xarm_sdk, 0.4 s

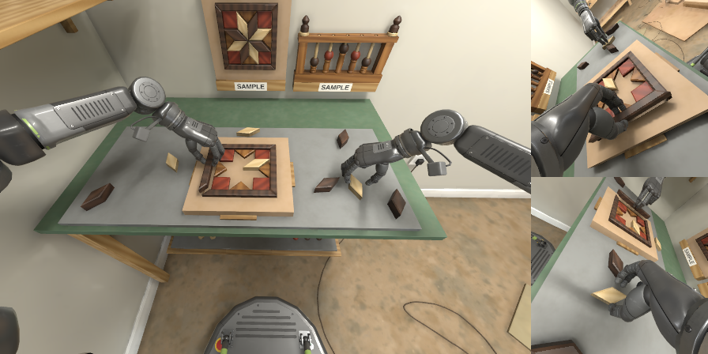R 468 -265 56, 0 0 -100, 27 96 0, 41, tips 15 19 124, 24 75 125, 6 75 126, -10 40 66, -21 39 60. L 518 176 78, 0 -1 -100, 1 100 -1, 15, tips 15 -32 124, 24 -62 125, 6 -62 125, -10 -42 56, -22 -42 51. Base. Head 1 47. Camera 108 0 517, 62 1 -78, 1 -100 0
right.set_servo_cartesian([468.0, -265.2, 55.5, 179.9, -0.3, 164.5])
right.set_gripper_position(365)
right.move_thumb(14.8, 18.7, 124.0)
right.move_index(24.1, 74.6, 125.0)
right.move_middle(6.4, 75.2, 125.5)
right.move_ring(-10.1, 40.3, 66.0)
right.move_little(-21.3, 39.2, 59.8)
left.set_servo_cartesian([518.1, 176.1, 78.3, -179.6, -0.1, 179.4])
left.set_gripper_position(135)
left.move_thumb(14.7, -31.9, 124.0)
left.move_index(23.8, -62.2, 125.0)
left.move_middle(5.9, -62.0, 125.0)
left.move_ring(-10.4, -41.9, 56.2)
left.move_little(-22.0, -42.1, 50.8)
base.move(0.0, 0.0, 0.0)
head.move(0.8, 47.2)

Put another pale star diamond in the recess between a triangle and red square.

right.set_servo_cartesian([468.3, -265.3, 36.3, 179.8, 0.1, 165.0])
right.set_gripper_position(367)
right.move_thumb(14.9, 18.2, 124.0)
right.move_index(24.1, 74.4, 124.8)
right.move_middle(6.4, 75.3, 125.5)
right.move_little(-21.0, 39.3, 59.9)
left.set_servo_cartesian([518.6, 172.5, 66.3, -179.3, -0.4, 179.1])
left.set_gripper_position(3)
left.move_thumb(15.9, -41.3, 122.1)
left.move_index(22.5, -57.9, 124.4)
left.move_middle(5.7, -57.4, 123.1)
left.move_ring(-10.6, -42.1, 56.1)
left.move_little(-21.6, -42.1, 50.6)
base.move(-0.1, 0.0, 0.0)
